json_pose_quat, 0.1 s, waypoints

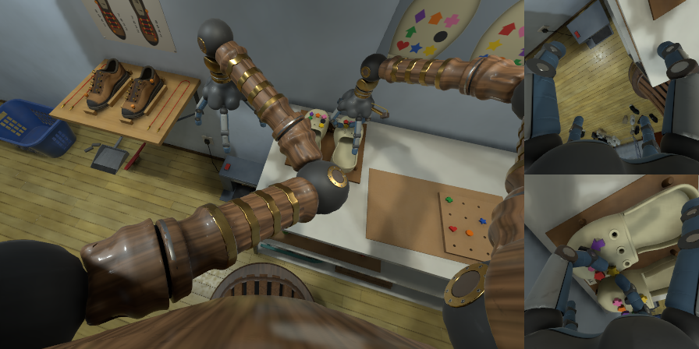R 770 -332 95, 0 0 -100, -9 100 0, 26, tips 0 -22 163, 137 0 165, 0 23 163, -136 0 165. L 634 127 258, 0 0 -100, 0 -100 0, 195, tips 0 110 179, 110 0 179, 0 -110 179, -110 0 179. Base. Camera 104 -1 856, 48 2 -88, 4 -100 0
{"right": {"position": [0.770, -0.332, 0.095], "rotation": [0.001, -0.045, 0.999, 0.002], "gripper": 0.026, "thumb": [0.000, -0.022, 0.163], "index": [0.137, 0.000, 0.165], "middle": [0.000, 0.023, 0.163], "ring": [-0.136, 0.000, 0.165]}, "left": {"position": [0.634, 0.127, 0.258], "rotation": [0.001, 1.000, -0.001, 0.000], "gripper": 0.195, "thumb": [0.000, 0.110, 0.179], "index": [0.110, 0.000, 0.179], "middle": [0.000, -0.110, 0.179], "ring": [-0.110, 0.000, 0.179]}, "base": [0.000, 0.000, 0.000]}

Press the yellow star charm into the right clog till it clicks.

{"right": {"rotation": [0.001, -0.046, 0.999, 0.001], "gripper": 0.027, "thumb": [0.000, -0.023, 0.163], "index": [0.141, 0.000, 0.162], "middle": [0.000, 0.024, 0.163], "ring": [-0.140, 0.000, 0.162]}, "left": {"position": [0.634, 0.126, 0.258], "rotation": [-0.001, 1.000, 0.000, 0.000]}}
